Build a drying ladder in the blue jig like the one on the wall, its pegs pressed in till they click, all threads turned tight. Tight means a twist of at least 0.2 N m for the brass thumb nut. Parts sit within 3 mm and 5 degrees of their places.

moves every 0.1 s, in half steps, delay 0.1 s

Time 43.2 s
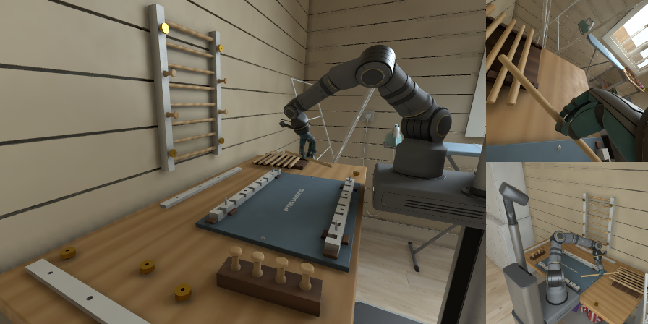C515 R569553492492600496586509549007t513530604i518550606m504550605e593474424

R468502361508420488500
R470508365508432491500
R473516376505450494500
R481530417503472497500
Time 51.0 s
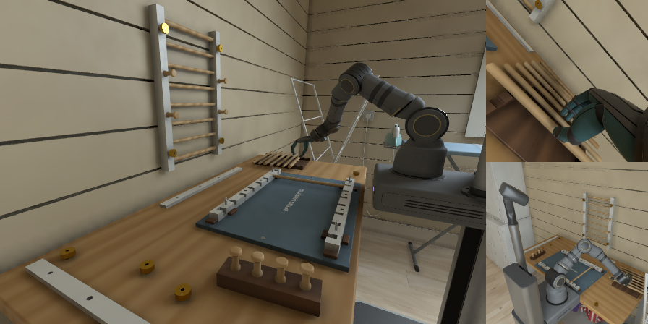C515 R573563546477597510413474541022t513522604i518557605m504557605e602478470

hold
hold
hold
R501510499501498499500
R503518497
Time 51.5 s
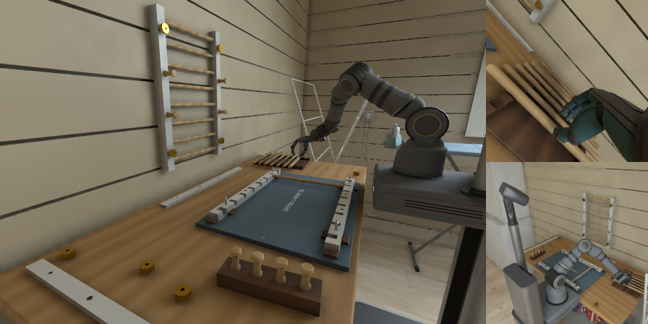C515 R573562546477597510413474541022t513522604i518557605m504557605e602478470

R503526497
R501524499501498501500
R500520500
R499514501
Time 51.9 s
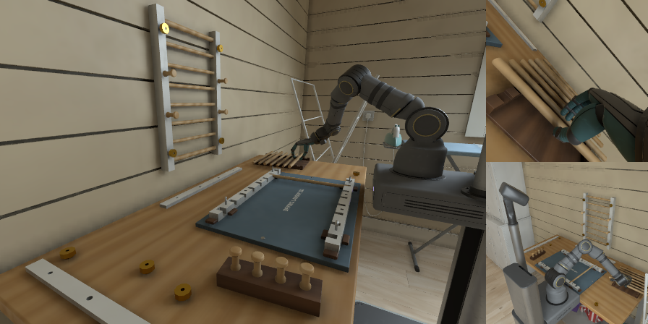C515 R573566546477597511412474540022t513522604i518557605m504557605e601480471

hold
R500502500
hold
hold
hold
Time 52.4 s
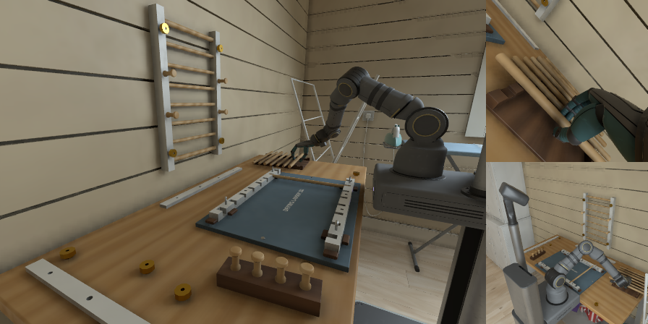C515 R573568546476597511412474540022t513522604i518557605m504557605e601481472

Rt501507500i500493500m500495500
hold
hold
Ri500497500
Rt500505500i499495499m499497500
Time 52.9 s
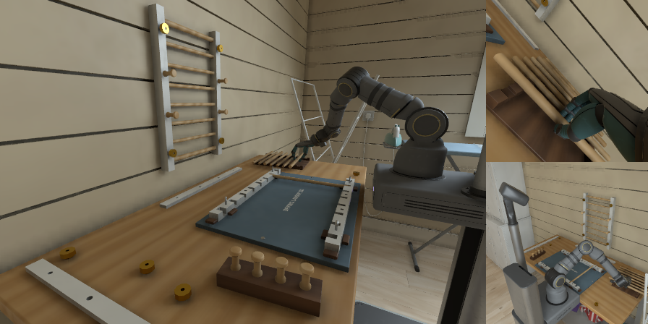C515 R573568546476597511412474540013t513526605i518552606m504553605e601481472

Rt500507499i499493498m499496500
Rt500509499i499492498m499495500
Rt500511497i500491497
Rt500512497i500490497m501496498
Rt501514495i500490496m502496497
hold
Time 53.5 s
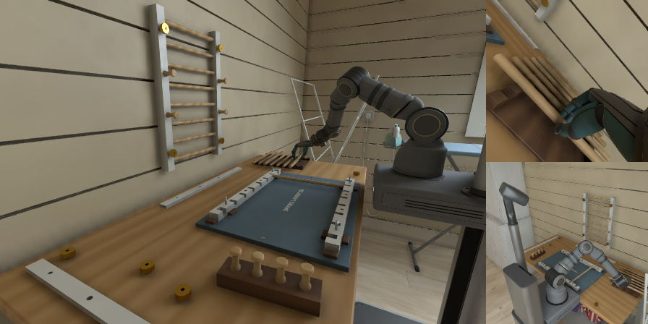C515 R573568546476597511412474540011t513527605i518551606m503551606e601481472

hold
hold
R499496499
R500488494
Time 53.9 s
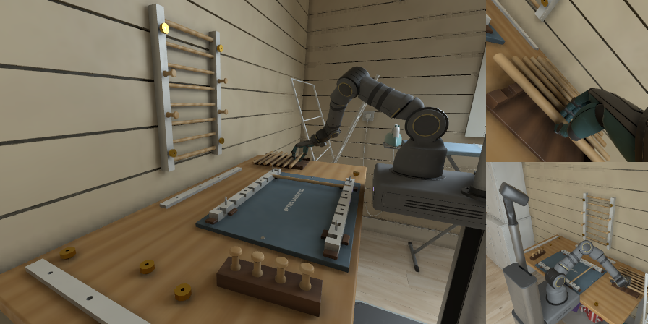C515 R573568546476597511412474540011t513527605i518551605m504551605e601481472

R498476479
R497466456499496499500
R495466429498478496500
R494470410497458494500e504464463
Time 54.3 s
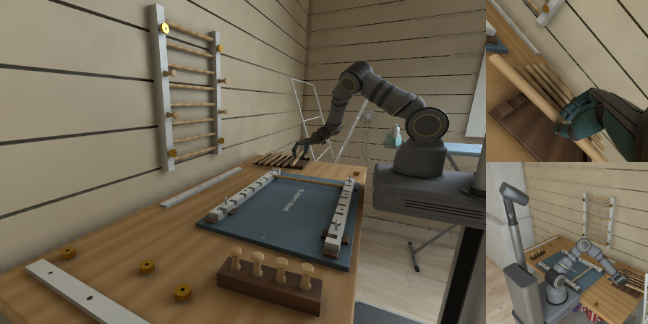C515 R573564540477597511411474538011t513527605i518550605m504551605e602477469

R493480396495438490500
R492488389497424486500
R490494384498416485500
R490496384499414486500
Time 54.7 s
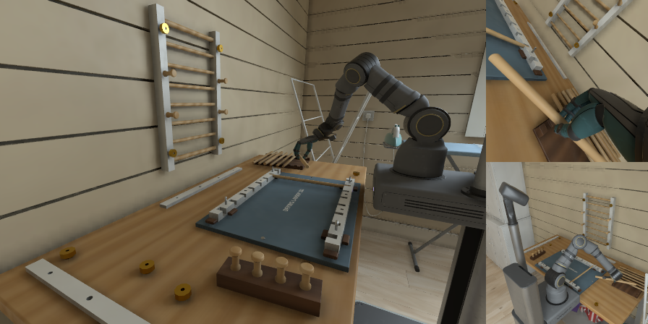C515 R572560521481598501402481501011t513527605i518550605m504551605e602471463

R490498384502414486500
R490498384504414487500
R491498383507414487500
R491498383507414487500
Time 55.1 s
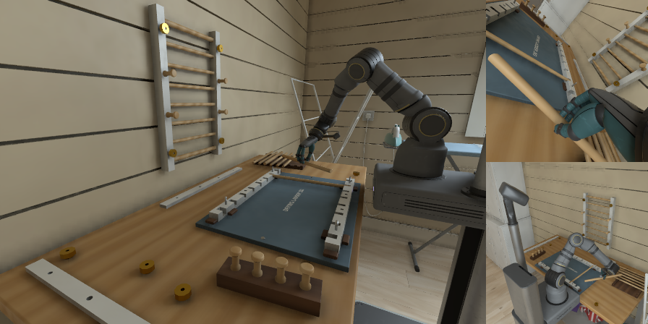C515 R570560499491600496414490450011t513527605i518550605m504551605e602468457

R490498384508420488500e492486441
R490500390508430491500
R494500410505452494500
R496498434503472497500
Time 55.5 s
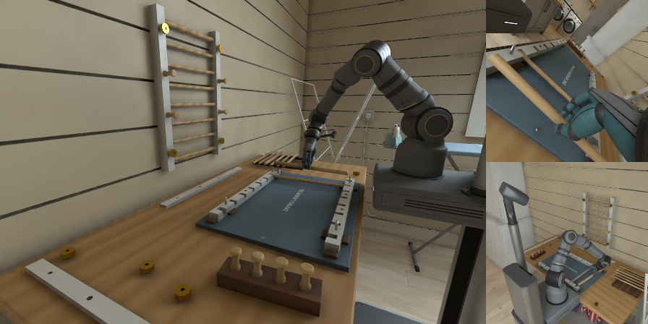C515 R569560478499600499447499415011t513527605i518550605m504551605e601465446

R499498463
hold
hold
hold
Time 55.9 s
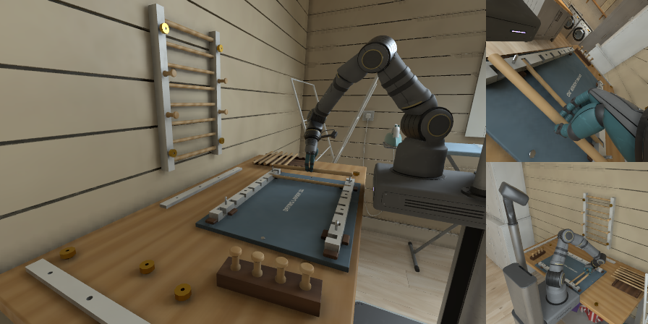C515 R569560472500600500454500411011t513527605i518550605m504551605e603463442

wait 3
R500502503500502500500
R497506503499506499500
R497508503498506496500
R499508501497504494500
R503508500497502494500
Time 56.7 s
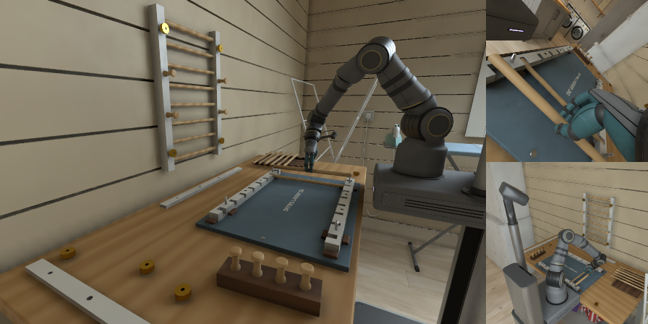C515 R568561472501600499452500412011t513527605i518550605m504551605e602464442

R503510500
R501510501
R499512501500500497500
R497512503498500496500
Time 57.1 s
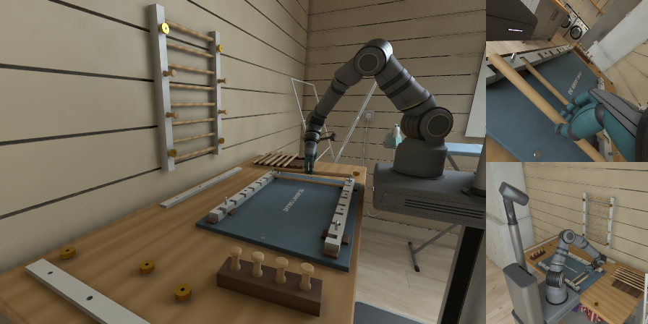C515 R569563472503600498451500413011t513527605i518550605m504551605e600465443

R494510503
R494506503
R497506503500500503500
R499508501503500506500
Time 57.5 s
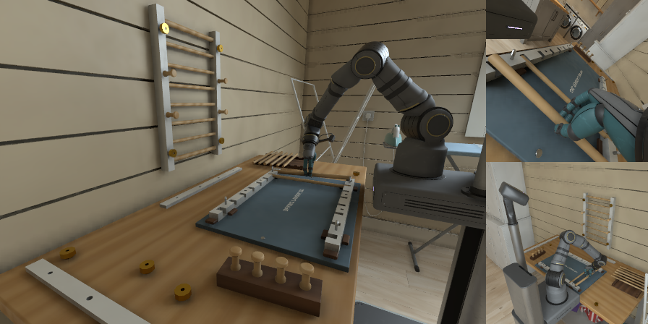C515 R568565472505600497451500413011t513527605i518550605m504551605e598467443

R500510503504500507500
R499510501504500507500
R500508503
hold
